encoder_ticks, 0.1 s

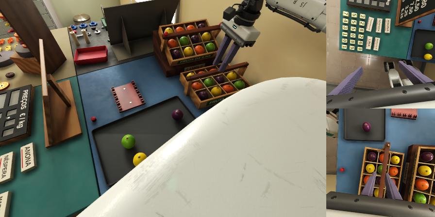R joints 108 98 -101 95 -85 90 -71, 355 -560 143, 11 11 -99, 93 -37 6, 31. L joints 129 58 -104 117 117 -98 59, 364 249 279, 0 0 -100, 0 -100 0, 128. Torso joints 352. Base. Head -42 52. Camera 126 -50 514, 46 -41 -79, -67 -74 0
3273,3162,896,3123,1077,3075,1235,31,3512,2703,869,3378,3378,932,2718,128,352,0,0,2048,1571,2640

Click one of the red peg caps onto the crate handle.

3311,3235,875,3241,1021,3119,1287,31,3512,2703,869,3379,3378,932,2719,128,352,0,0,2048,1572,2640
